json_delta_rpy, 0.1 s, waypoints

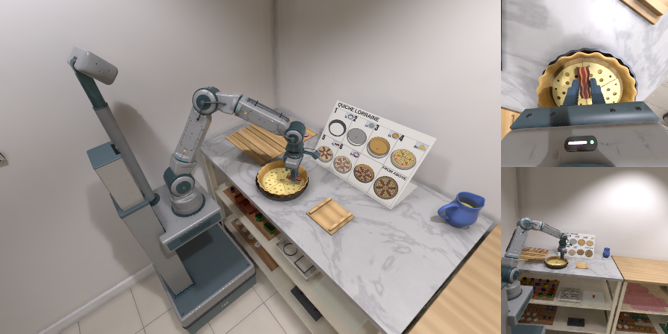R 458 -313 59, 0 0 -100, -87 -49 0, 21. Base. Camera -109 -882 820, 40 64 -65, 80 -60 -10

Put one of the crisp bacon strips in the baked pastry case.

{"arm": {"position": {"x": 0.4, "y": -0.2, "z": -24.8}, "grip": 0.17}, "base": {"forward": -0.2, "left": 0.0, "turn_left": 0.0}}
